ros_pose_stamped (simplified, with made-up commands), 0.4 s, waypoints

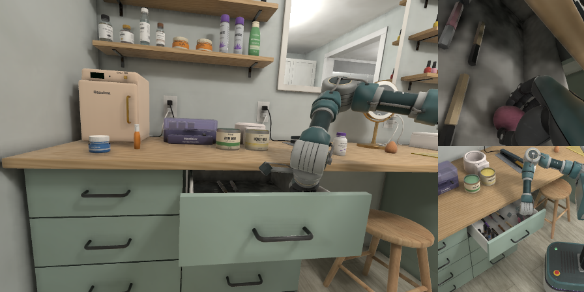R 428 -26 635, -16 -7 -99, 42 -91 0, 35, tips 15 22 124, 21 71 125, 4 73 125, -12 67 122, -27 70 109. Camera 304 557 915, 59 -79 -16, -80 -60 5
pose: {position: {x: 0.4283, y: -0.0262, z: 0.6351}, orientation: {x: 0.973, y: 0.216, z: -0.084, w: 0.018}}
gripper: {position: 0.0353}
thumb: {thumb_x: 0.0153, thumb_y: 0.0216, thumb_z: 0.1239}
index: {index_x: 0.0206, index_y: 0.0711, index_z: 0.1249}
middle: {middle_x: 0.0043, middle_y: 0.0727, middle_z: 0.1248}
ring: {ring_x: -0.0125, ring_y: 0.0674, ring_z: 0.1217}
little: {little_x: -0.0271, little_y: 0.0698, little_z: 0.1093}

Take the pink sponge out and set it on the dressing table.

pose: {position: {x: 0.4211, y: -0.0194, z: 0.6927}, orientation: {x: 0.973, y: 0.216, z: -0.084, w: 0.018}}
gripper: {position: 0.0321}
thumb: {thumb_x: 0.0153, thumb_y: 0.0239, thumb_z: 0.1235}
index: {index_x: 0.0206, index_y: 0.0693, index_z: 0.1246}
middle: {middle_x: 0.0042, middle_y: 0.0717, middle_z: 0.1245}
ring: {ring_x: -0.0125, ring_y: 0.0669, ring_z: 0.1217}
little: {little_x: -0.0271, little_y: 0.0693, little_z: 0.1093}
